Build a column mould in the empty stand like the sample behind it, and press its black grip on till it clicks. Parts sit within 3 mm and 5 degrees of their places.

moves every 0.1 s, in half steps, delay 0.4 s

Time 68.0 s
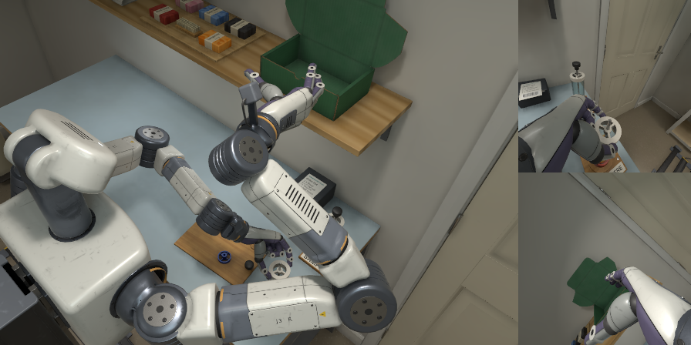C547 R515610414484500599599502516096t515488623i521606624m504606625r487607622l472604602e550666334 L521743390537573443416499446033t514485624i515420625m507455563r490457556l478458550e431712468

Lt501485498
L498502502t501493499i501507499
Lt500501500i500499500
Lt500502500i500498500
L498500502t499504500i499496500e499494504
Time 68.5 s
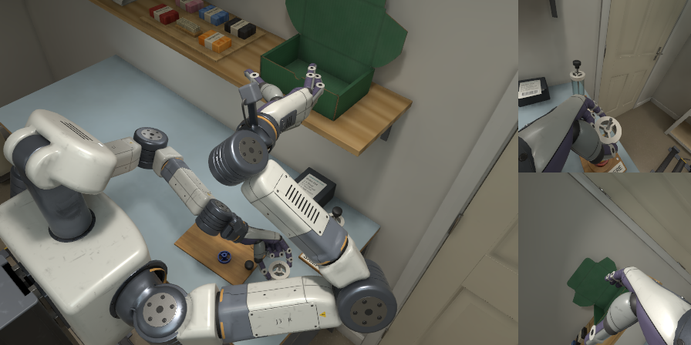C547 R515610414484500599599502516096t515488623i521606624m504606625r487607622l472604602e550666334 L521744390537573442416499446033t514485624i515420625m507455563r490457556l478458550e429713468

L490498514t500512500i500489500m500501503r500502502l500501502e490490512
L481494530t500511500m500500506r500501504l500501503e474486525
L466492552t500507500i500494500m500500506r500502507l501502506e450486539
L455496569500500498500t500502500m500500506l500501504e429486547
L450518576497500496500m500501505r500500504l500500502e412500543
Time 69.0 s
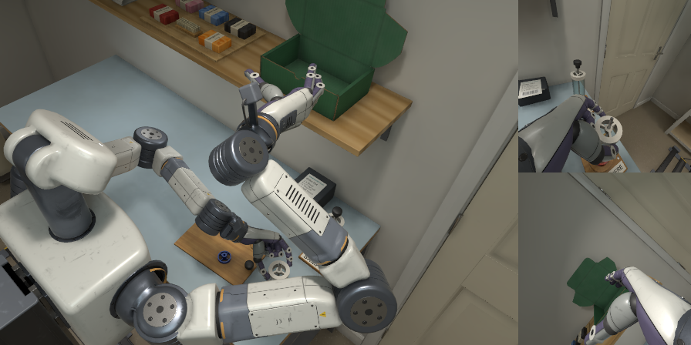C547 R515610414484500599599502516096t515488623i521606624m504606625r487607622l472604602e550666334 L521744390537573442416499446038t515489624i515417625m507455563r490457556l478458550e429713468

L448542574493500495500m500501504r500500502l500500502e399516536
L449564570491500495500r500500502
L453572567491500493500r500500502
L454574565491500493500r500500502l501500502
L454574563491500495500r500501501
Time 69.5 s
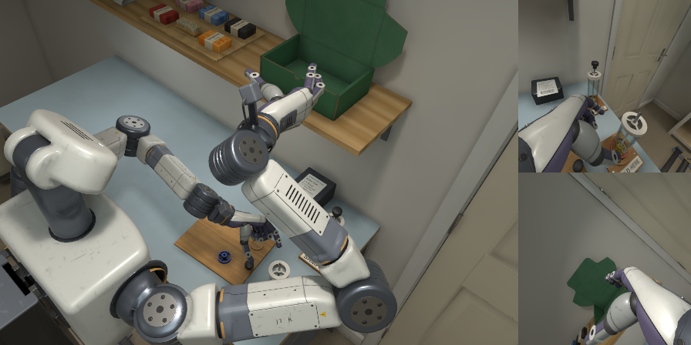C547 R515610414484500599599502516096t515488623i521606624m504606625r487607622l472604602e550666334 L511745405538572442416500445051t515498624i515408625m507456572r490459563l478460556e415710477

L455570558493500495500m500500501r500501501
L460564553493500495500l500501501
L471548542
L480532528495500497500
L490516514
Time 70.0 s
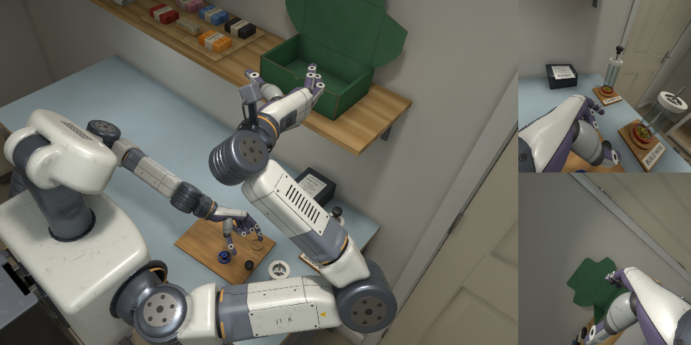C547 R515610414484500599599502516096t515488623i521606624m504606625r487607622l472604602e550666334 L500762421541565436416500445051t515498624i515408625m507457574r490460566l479460559e391718480

hold
hold
hold
hold
L508506488t500488500i500512500
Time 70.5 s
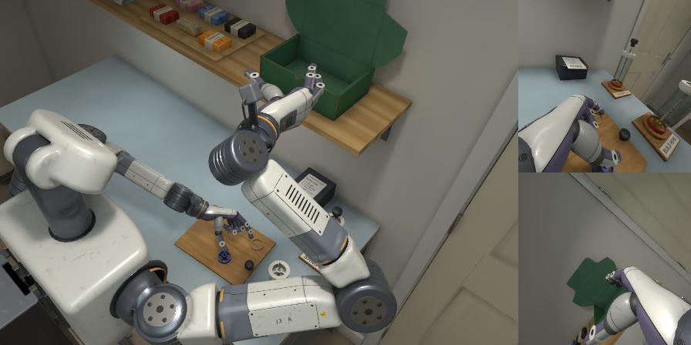C547 R515610414484500599599502516096t515488623i521606624m504606625r487607622l472604602e550666334 L494771428543561434416500446051t515498624i515408625m507457575r490460566l479461560e379721479

L516514477e523516492
L526524461t500489500i500511500e534530484
L531530456t500499500i500502500e536538476
L529530456t501494499i501507499m500500498r500500498l500499498e532542472
L523526466t500498500i500502500m499500500r500499500l501500500e524534476
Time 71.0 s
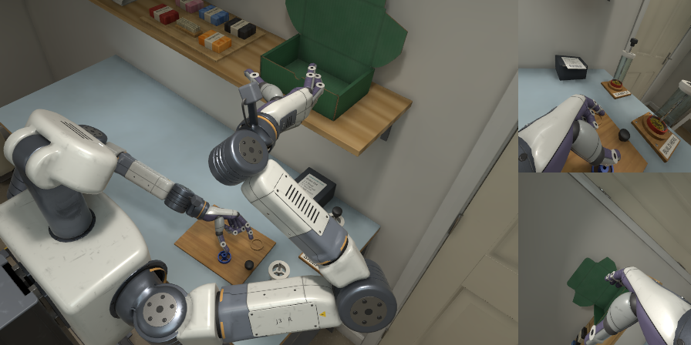C547 R515610414484500599599502516096t515488623i521606624m504606625r487607622l472604602e550666334 L495772427543561434416500446042t515492625i515415626m507457575r490460566l479461560e380722479

L516522475t500501500r500500501e517528481
L511518482t500496500i500505500m499500500r499500500l501500500e511520484
L505512491t500499500i500499500m501500500r499500500l500499500e506512489
Li500499500m501500500r500500499l499500500e501504496
Lr501500500
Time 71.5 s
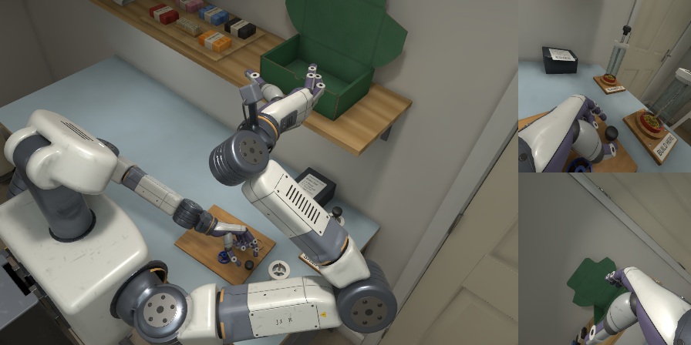C547 R515610414484500599599502516096t515488623i521606624m504606625r487607622l472604602e550666334 L501779418543561434416500446029t515484624i515424625m506457574r490460566l479461559e388730474

L500500500
Ll501500500
Lt500488500i500512500
L502502500
Lt500488500i500512500
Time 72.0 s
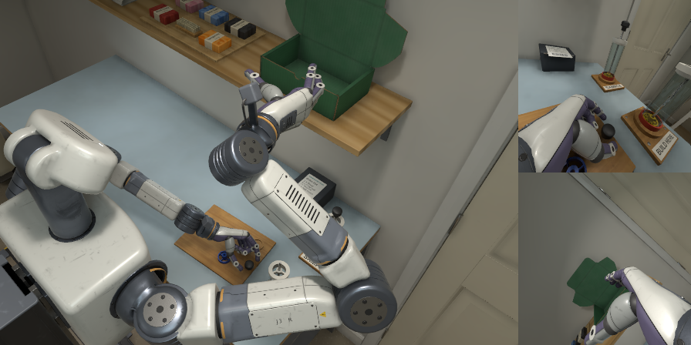C547 R515610414484500599599502516096t515488623i521606624m504606625r487607622l472604602e550666334 L502781416543561434416500446028t515483624i515423625m507457574r490460566l478461560e389733471

Lt500496500
Lt500499499i500503499
Lt500494498i501508497m500500499r499500499l500500499
Lt501488496i502513496m500500497r499500497l500500497
Lt501486496i502513496l501500497
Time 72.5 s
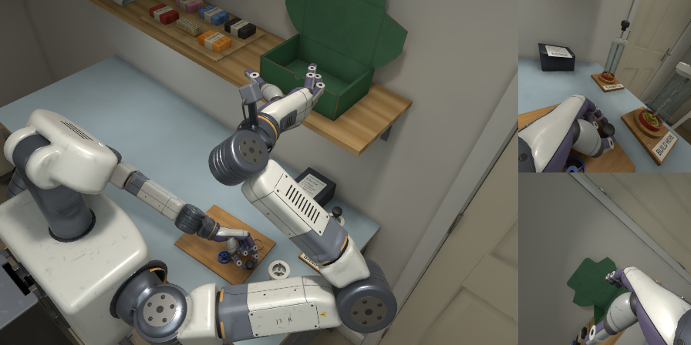C547 R515610414484500599599502516096t515488623i521606624m504606625r487607622l472604602e550666334 L502781416543561434416500446012t515473625i515434626m507457574r491460566l479461559e390733471

L500490500t501486496m500500497r500500497
L500472500i502513496m500500497r500500497l501499498
L503444493500498500500m500500497l500500498
L509420482500494500500m500500497r500500497l500500498
L515402471500490500500m500500497r500499497l500500498
